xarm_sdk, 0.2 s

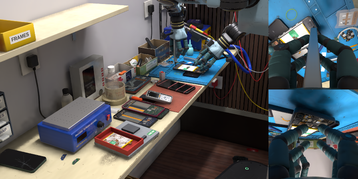R 377 -26 44, 54 47 -70, -66 75 0, 16, tips 19 -16 131, 19 16 131, -19 15 131, -19 -14 131. L 489 -16 78, -4 -6 -100, 94 -33 -2, 7, tips 19 13 131, 19 -10 131, -19 -5 130, -19 5 130. Base. Camera -528 1255 645, 66 -62 -42, -70 -71 -5
right.set_servo_cartesian([376.6, -26.0, 44.1, -179.7, 45.4, -138.7])
right.set_gripper_position(125)
right.move_thumb(18.7, -16.4, 131.4)
right.move_index(18.6, 16.2, 131.3)
right.move_middle(-18.6, 14.5, 130.8)
right.move_ring(-18.6, -14.4, 130.9)
left.set_servo_cartesian([488.9, -16.5, 77.9, -178.7, 3.9, 70.8])
left.set_gripper_position(52)
left.move_thumb(19.0, 12.5, 130.7)
left.move_index(18.6, -10.5, 130.9)
left.move_middle(-18.6, -5.0, 129.6)
left.move_ring(-18.6, 5.3, 129.6)
base.move(0.0, 0.0, 0.0)

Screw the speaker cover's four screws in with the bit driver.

right.set_servo_cartesian([377.7, -26.8, 37.2, -179.7, 45.0, -138.9])
right.set_gripper_position(165)
right.move_thumb(19.6, -17.4, 132.4)
right.move_index(18.6, 20.2, 133.2)
right.move_middle(-18.6, 14.9, 131.0)
right.move_ring(-18.6, -14.8, 131.1)
left.set_servo_cartesian([478.6, -7.1, 73.4, -178.6, 3.9, 33.3])
left.set_gripper_position(0)
left.move_thumb(18.9, -2.2, 124.0)
left.move_index(17.6, 14.7, 116.9)
left.move_middle(-18.6, 15.3, 118.2)
left.move_ring(-18.6, -14.6, 117.3)
base.move(-0.1, 0.0, 0.0)
